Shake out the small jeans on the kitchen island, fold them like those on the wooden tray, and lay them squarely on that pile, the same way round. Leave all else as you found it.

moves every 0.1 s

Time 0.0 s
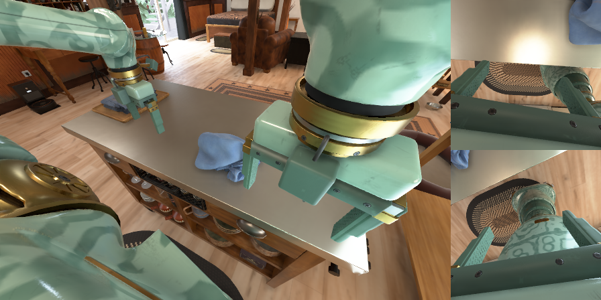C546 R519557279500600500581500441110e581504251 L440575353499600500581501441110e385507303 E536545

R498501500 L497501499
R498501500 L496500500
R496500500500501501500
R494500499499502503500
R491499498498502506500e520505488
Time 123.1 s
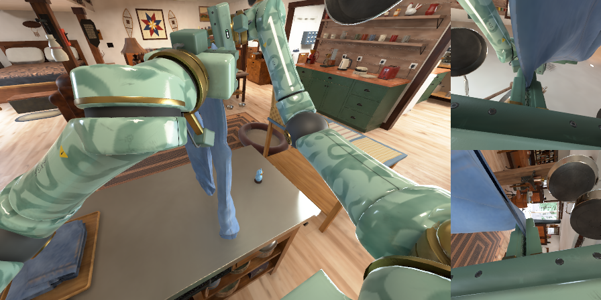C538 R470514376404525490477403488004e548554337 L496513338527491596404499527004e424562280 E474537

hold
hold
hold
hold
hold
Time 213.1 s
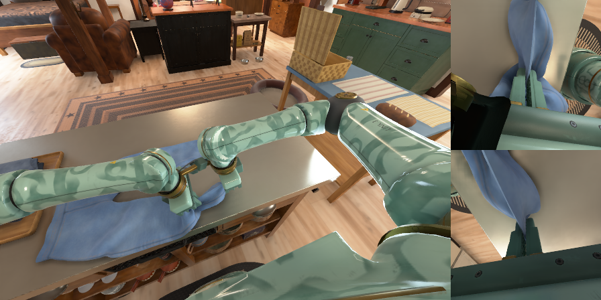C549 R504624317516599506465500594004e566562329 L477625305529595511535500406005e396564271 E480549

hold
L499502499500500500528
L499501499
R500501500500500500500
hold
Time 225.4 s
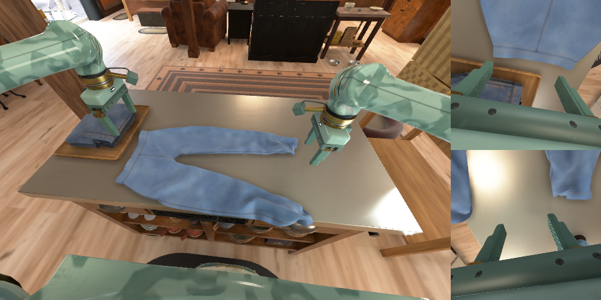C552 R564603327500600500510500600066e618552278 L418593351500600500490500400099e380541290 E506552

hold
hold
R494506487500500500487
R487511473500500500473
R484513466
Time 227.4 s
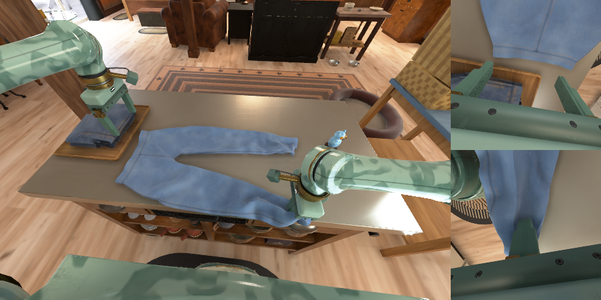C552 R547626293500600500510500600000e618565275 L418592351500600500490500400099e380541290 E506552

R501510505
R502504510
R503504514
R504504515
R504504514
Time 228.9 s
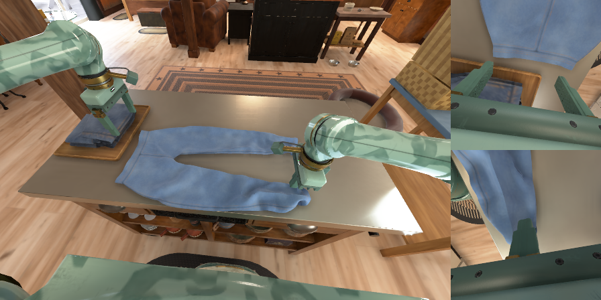C552 R551616308500600500510500600002e617559278 L418592351500600500490500400099e380541290 E506552

R513486527500499500531
R517491533
R517491534500500500517
R517490534
R517491533500500500516
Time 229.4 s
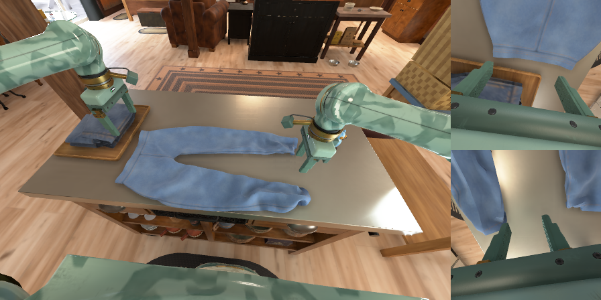C552 R559609324499600500509500600050e617555280 L418593351500600500490500400099e380541290 E506552

R517490534
R516491532
R510495520
R504499507
hold
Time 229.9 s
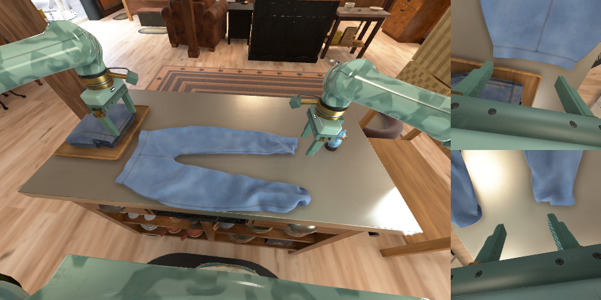C552 R565605337499600499509501600066e614554282 L418593351500600500490500400099e380541289 E506552

hold
hold
hold
R494503509500500500497 L506507508500500500492
R489506519500500500495 L511514517500500500484
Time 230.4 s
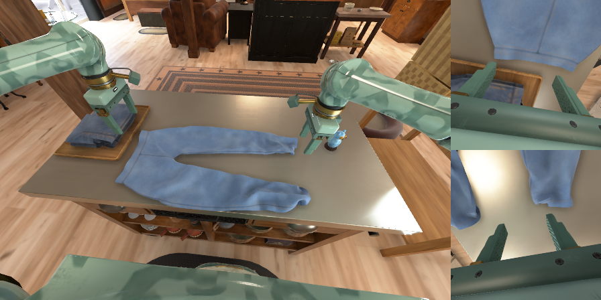C552 R563606339499600500509500600061e613554284 L419594353500600500490500400082e381541291 E506552

R486508524 L514518522
R486507525501500500497 L515518522501500500492
R486506523501500500500 L515516519
R486506522501500500497 L514516519501500500491
R486507523 L514517521
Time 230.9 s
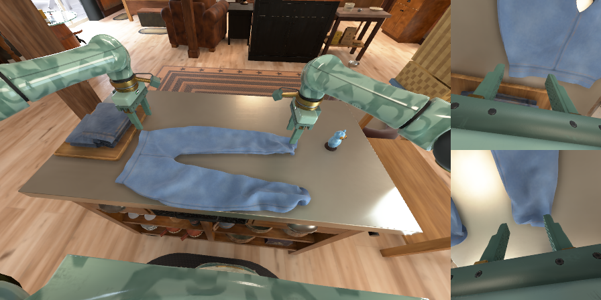C552 R556609352500600500509500600055e601556292 L427603364500600500490500400066e391546300 E506552

R487507524500500500497 L514517521500500500492
R487507524 L514516520
R487507524 L515516520501500500492
R486507524 L515517520
R487506522 L513515519
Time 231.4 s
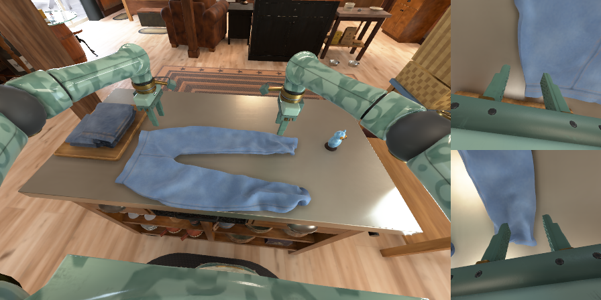C552 R549612364500600499509501600052e585557300 L434611375500600499490499400050e405550308 E506552

R492504514 L508510512
R497502505501501500497
hold
R500500499501500500500
hold
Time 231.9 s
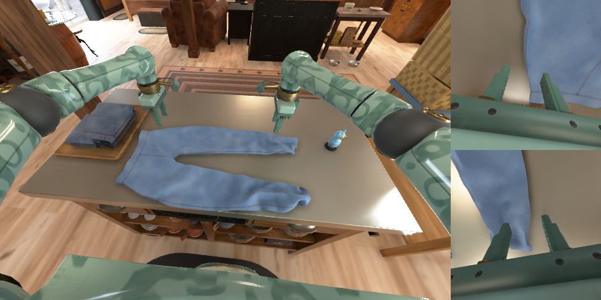C552 R547613367500600500510500600049e580557301 L435613377500600500490500400050e409552310 E506552

hold
hold
hold
R498511500 L503510500
R496521501 L505520500500500500497
R494527502 L506526499
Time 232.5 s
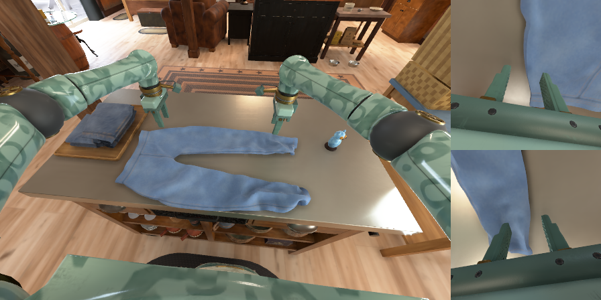C552 R546617367500600500510500600049e579559301 L436616377500600500490500400047e410554311 E506552

R494525502 L506525499
R496520501 L504520499
R499515500 L501515500e503501501
R500513500 L500512500
R500513499 L501511500
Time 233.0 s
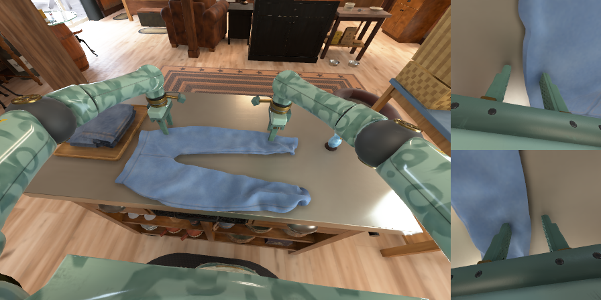C552 R545626367500600500510500600049e574563301 L438626377500600500490500400047e413558311 E506552

R500508500 L500508499
L500505499
hold
hold
R500504499500500500492 L500505499500500500494
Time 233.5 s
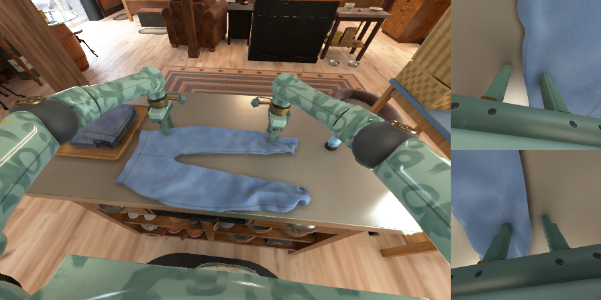C552 R545627367500600500509500600049e574564301 L438627377500600500490500400046e414558311 E506552

R500504498500500500485 L500505498500500500487
R500504498 L499505498
R500504499501500500494 L499505498501500500494
R500504498 L499505497
R500504498500500500493 L499505497500500500493
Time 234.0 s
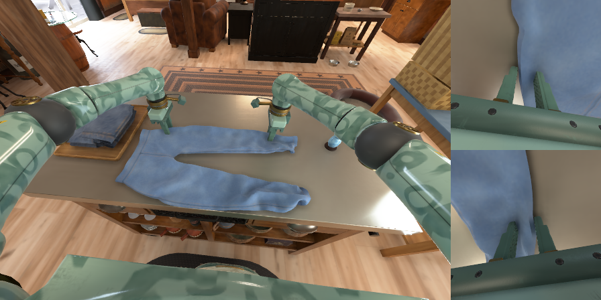C552 R545627367499600500509500600028e575564301 L438627376500600500490500400027e412558311 E506552

R500504497 L499505497
R500504498500500500493 L499505498500500500494
R500503497 L499505497
R500503498500500500495 L499505497500500500494
R500504497 L499505497
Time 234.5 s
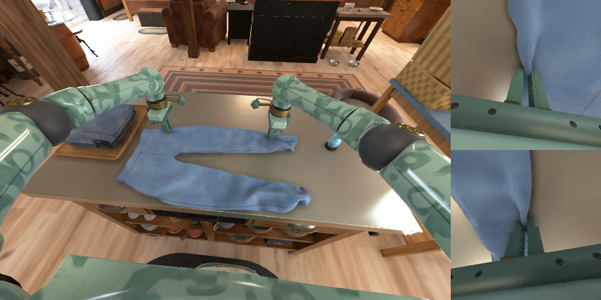C552 R545627365499600500509500600007e577565300 L438626375500600500490500400010e411558310 E506552

R500503497500500500495 L499505497500500500495
R500503497 L499505496500500500495
L499505497
hold
R501503499
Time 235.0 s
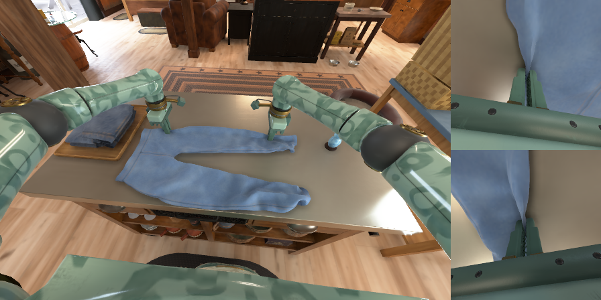C552 R544627364499600500509500600004e578565300 L438626374500600501490501400005e409558309 E506552

L498505499499500500490
R500503499
hold
hold
R501494498 L499496498
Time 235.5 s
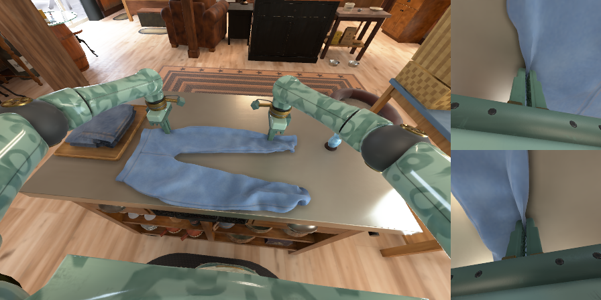C552 R544627364499600500509500600004e578565300 L438626374500600500490500400004e409558309 E506552

R501485496 L499488497
R501479496 L499481497
R500479495 L499480496
R500481494 L498482495
R500484493 L499485493
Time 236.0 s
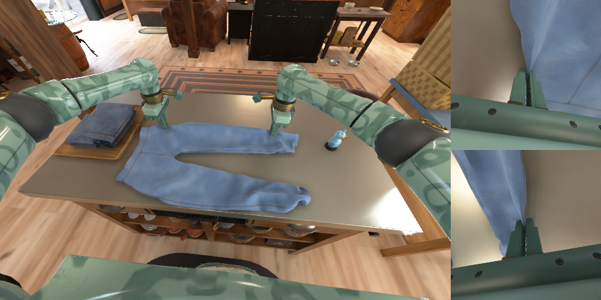C552 R545618362499600500509500600004e583561299 L437618372500600500490500400004e405554308 E506552

R500486492 L499485492
R499487492 L499486492
R499486492 L499486492
R499486491 L499487491
R499486488 L499486488
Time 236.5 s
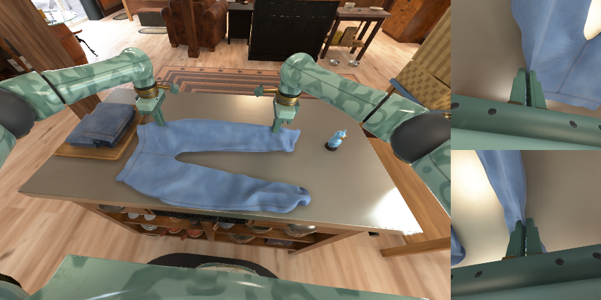C552 R544610358499600501509500600004e588557299 L437610368500600500490500400004e401549306 E506552

R499487485 L498486486
R499486484 L498486484
R499487484 L498487484
R498489484 L498489484
R498491483 L498491483
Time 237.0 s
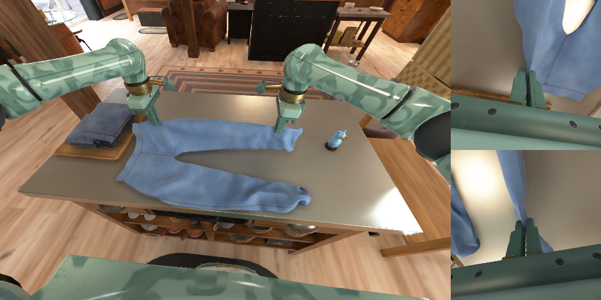C552 R544603351499600501509499600004e594553297 L436603361500600500490500400004e394545302 E506552

R498493482 L498492482
R499493483 L498493483
R499496489 L499496489
R500499496
R500501499
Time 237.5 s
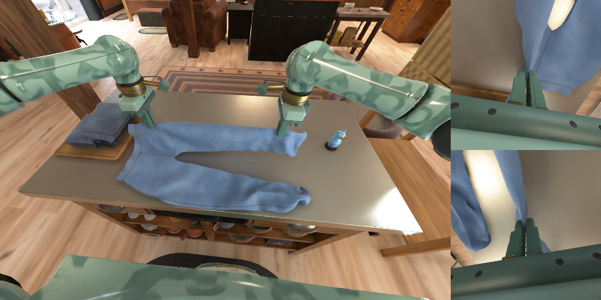C552 R543600344499600500509500600004e598551295 L436599354500600500490500400004e390544299 E506552

hold
hold
B496500500
B485500500
B469500500
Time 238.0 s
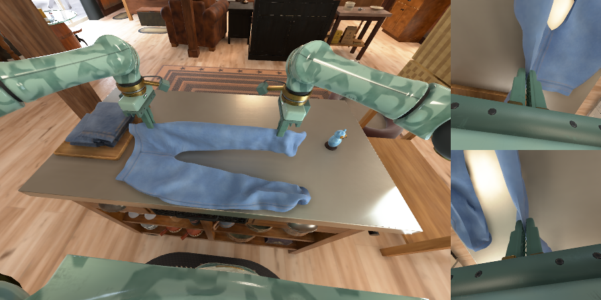C552 R543600344499600500509500600004e598551293 L436600354500600500490500400004e390544297 E506552

B456500500
B452500500
B460500500
B475500500
hold
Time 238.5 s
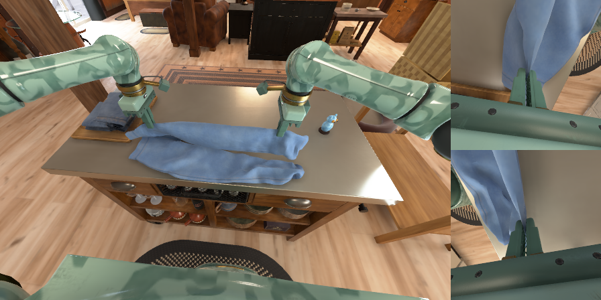C552 R543599344499600501509499600004e598551296 L436599355500600501490501400004e390544300 E506552

hold
hold
hold
hold
hold
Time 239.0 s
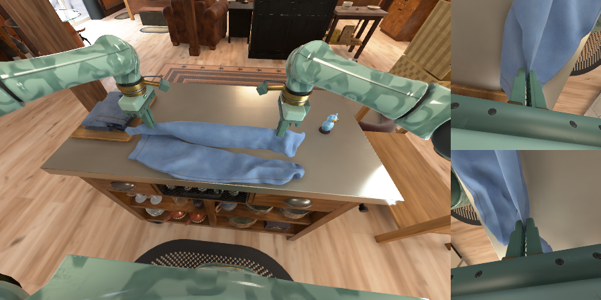C552 R543600344499600500509500600004e598551295 L436599354500600500490500400004e390544299 E506552

hold
hold
hold
hold
hold
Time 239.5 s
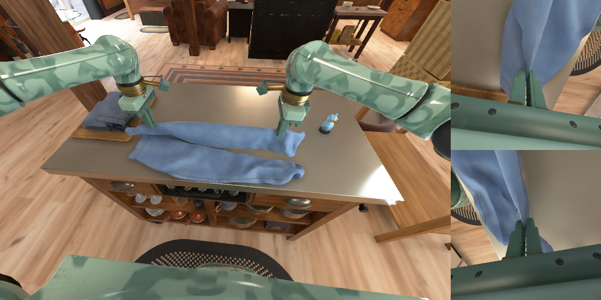C552 R543600344499600500509500600004e598551295 L436600354500600500490500400004e390544299 E506552

hold
hold
hold
hold
hold
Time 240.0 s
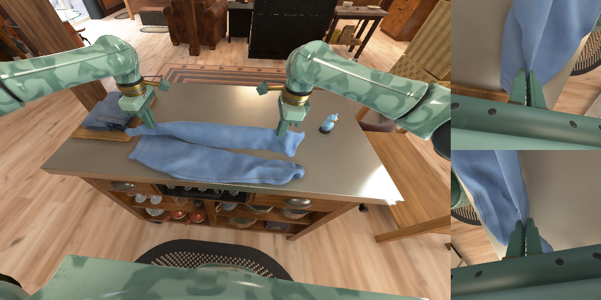C552 R543600344499600500509500600004e598551295 L436600354500600500490500400004e390544299 E506552

hold
hold
hold
hold
hold
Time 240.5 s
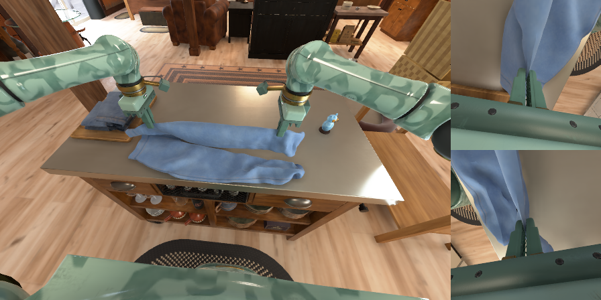C552 R543600344499600500509500600004e598551295 L436600354500600500490500400004e390544299 E506552

hold
hold
hold
hold
hold
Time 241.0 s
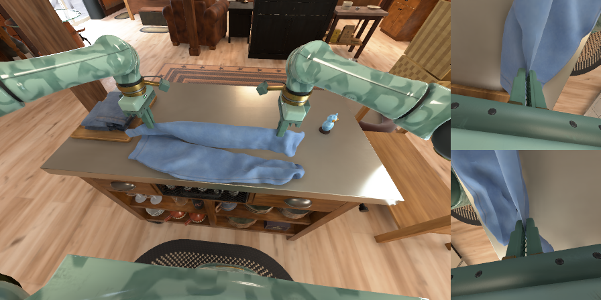C552 R543600344499600500509500600004e598551295 L436600354500600500490500400004e390544299 E506552

hold
hold
hold
hold
hold
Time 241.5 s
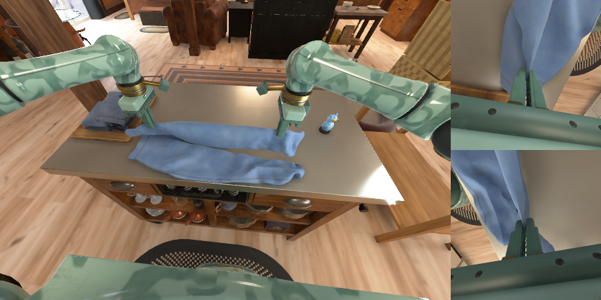C552 R543600344499600500509500600004e598551295 L436600354500600500490500400004e390544299 E506552

hold
hold
hold
hold
hold
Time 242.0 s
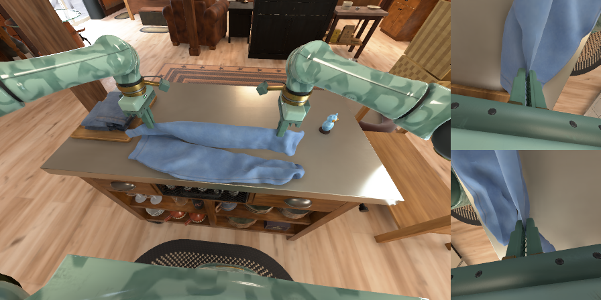C552 R543600344499600500509500600004e598551295 L436600354500600500490500400004e390544299 E506552

hold
hold
hold
hold
hold
hold
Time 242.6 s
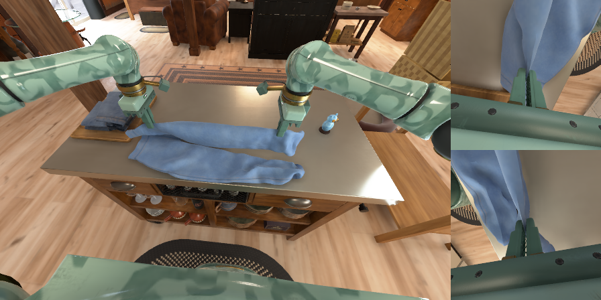C552 R543600344499600500509500600004e598551295 L436600354500600500490500400004e390544299 E506552

hold
hold
hold
R500502500507500499500 L500501500506500499500
R500503501513500498500 L500502500512500499500
R501503500516500498500 L500502498516500498500
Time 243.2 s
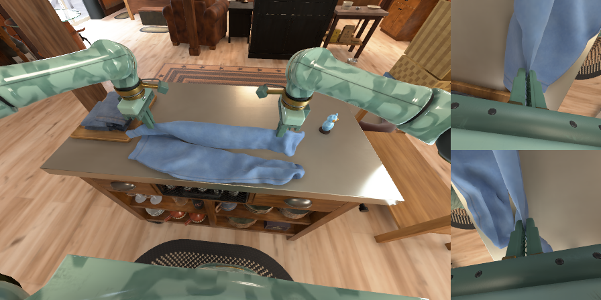C552 R543600344501600509509491599004e600552293 L436600354501600508490508401004e387544296 E506552

R501502500517500499500 L500502499516500498500
R501503501517500499500 L500502500515500498500
R500502501516500498500 L501503500515500498500
R500502500516500498500 L500502500516500498500
R500502500517500498500 L500501499516500498500
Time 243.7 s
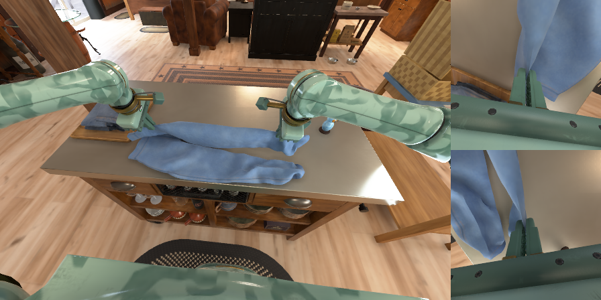C552 R543601345503591541508459591004e606556289 L436601355504592538491539408004e379548288 E506552

R501502500517501498500 L500501499515500499500
R501502501516501498500 L500501499515500499500
R501502501516500498500 L500501500515500498500
R500501501517500498500 L500501499516500498500
R500501500517500498500 L500500499516500498500
